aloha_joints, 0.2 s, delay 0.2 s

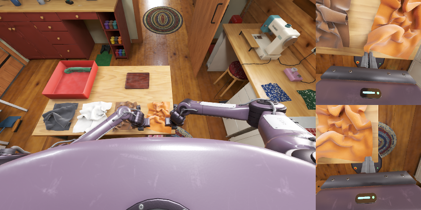R joints 48 33 -97 93 -52 -37 136, 335 -94 72, 9 6 -99, 3 -100 -6, 0. L joints 8 28 -46 94 -56 -60 104, 328 99 71, 9 -5 -99, 3 -100 6, 3. Torso joints 944. Base. Head 0 63. Camera 94 0 838, 46 0 -89, 0 -100 0
[0.142, 0.497, -0.804, 1.632, -0.970, -1.055, 1.809, 0.02, 0.833, 0.583, -1.688, 1.620, -0.904, -0.641, 2.365, 0.00, 0.944, 0.000, 0.000, 0.000, -0.001, 1.100]

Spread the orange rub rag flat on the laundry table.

[0.143, 0.497, -0.805, 1.632, -0.968, -1.054, 1.808, 0.03, 0.802, 0.530, -1.698, 1.564, -0.920, -0.664, 2.380, 0.25, 0.944, 0.000, 0.000, 0.000, 0.000, 1.099]
